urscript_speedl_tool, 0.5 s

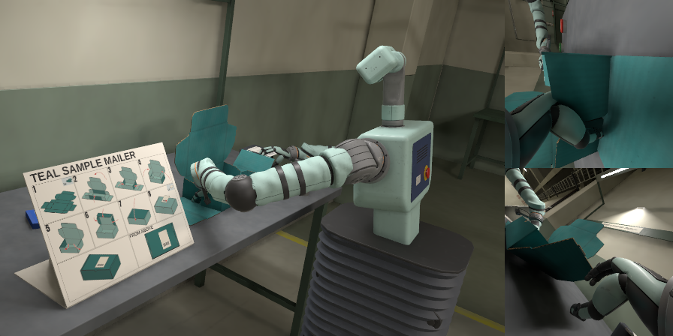R 130 594 1839, -70 67 -23, -64 -74 -21, 45, tips 13 10 104, 18 68 105, 4 68 105. L -101 647 1515, -50 78 37, -61 -2 -79, 0, tips 14 -22 103, 17 -32 101, 4 -32 101. Base. Camera 1441, 4 32 95, 99 -14 0

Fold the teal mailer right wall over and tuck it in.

speedl(in_tool([0.107, 0.078, 0.096, -0.24, 0.12, -0.09]), a=5) # right
rq_move(113) # right
set_thumb([0.000, 0.000, 0.000]) # right
set_index([0.000, 0.000, 0.000]) # right
set_middle([0.000, 0.000, 0.000]) # right
speedl(in_tool([0.001, 0.001, 0.000, -0.04, 0.00, 0.02]), a=5) # left
rq_move(255) # left
set_thumb([0.000, 0.000, 0.000]) # left
set_index([0.000, 0.000, 0.000]) # left
set_middle([0.000, 0.000, 0.000]) # left
set_base([0.000, 0.000, 0.000])
